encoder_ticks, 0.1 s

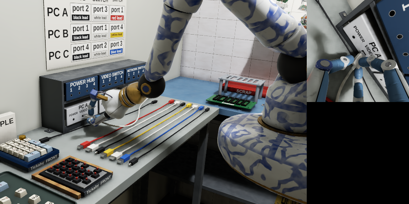R joints -45 46 -20 121 24 -37 70, 604 179 44, 83 3 -56, 30 -87 40, 14, tips 0 -17 146, 9 5 142, -14 10 146. Torso joints 511. Base. Camera -35 862 383, 50 -82 -29, -84 -54 6
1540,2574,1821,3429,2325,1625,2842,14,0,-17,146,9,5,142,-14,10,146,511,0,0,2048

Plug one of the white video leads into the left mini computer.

1543,2579,1821,3423,2323,1621,2841,0,0,-7,142,9,5,142,-5,-2,140,511,0,0,2048
